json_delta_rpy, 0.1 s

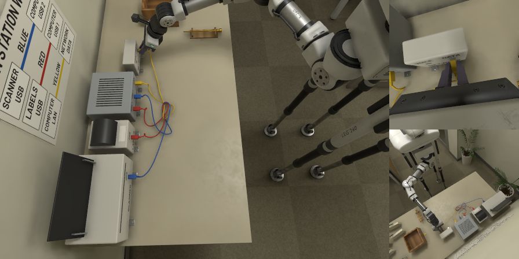R 909 -274 62, 57 -1 -82, 0 -100 1, 13. Base. Camera 688 420 890, 0 -35 -94, -100 3 -2

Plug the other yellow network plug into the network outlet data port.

{"arm": {"position": {"x": 1.9, "y": 0.0, "z": -0.4}, "grip": 0.06}}
